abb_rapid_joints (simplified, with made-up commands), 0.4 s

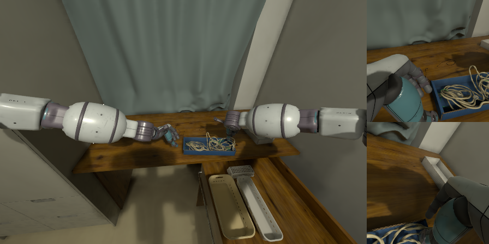R joints 109 45 -116 93 -132 71 -74, 807 -327 170, 4 -3 -100, 75 -66 5, 14, tips 21 34 153, 23 82 155, 9 54 93. L joints 119 43 -127 112 32 -29 122, 710 46 226, 1 -53 -85, -100 -2 0, 41, tips 21 -27 153, 30 -88 154, 6 -89 154. Torso joints 521. Base. Head 0 36. Camera 173 0 751, 81 0 -58, 0 -100 0
T_ROB_R: MoveAbsJ [109.2,45.4,-116.1,93.2,-132.5,70.7,-74.4], v10, fine, tool0;
T_ROB_R: g_MoveTo 14.2;
T_ROB_R: Set_thumb [20.9,33.7,153.4];
T_ROB_R: Set_index [23.1,82.3,154.9];
T_ROB_R: Set_middle [8.9,54.3,92.7];
T_ROB_L: MoveAbsJ [118.6,42.8,-127.0,111.7,31.8,-29.2,121.7], v10, fine, tool0;
T_ROB_L: g_MoveTo 40.6;
T_ROB_L: Set_thumb [21.1,-27.5,152.9];
T_ROB_L: Set_index [29.9,-88.2,154.2];
T_ROB_L: Set_middle [5.5,-88.8,154.1];
Set_torso [520.9];
Set_base [0.0,0.0,0.0];
Set_head [0.1,35.6];

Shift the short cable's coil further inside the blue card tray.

T_ROB_R: MoveAbsJ [108.4,45.1,-116.3,92.7,-133.1,70.2,-73.9], v30, fine, tool0;
T_ROB_R: g_MoveTo 14.7;
T_ROB_R: Set_thumb [21.0,33.4,153.5];
T_ROB_R: Set_index [22.6,82.8,154.9];
T_ROB_R: Set_middle [8.8,54.5,92.5];
T_ROB_L: g_MoveTo 40.4;
T_ROB_L: Set_thumb [21.4,-27.2,152.7];
T_ROB_L: Set_index [29.9,-88.8,154.3];
T_ROB_L: Set_middle [5.5,-88.7,154.1];
Set_base [0.0,0.1,0.0];
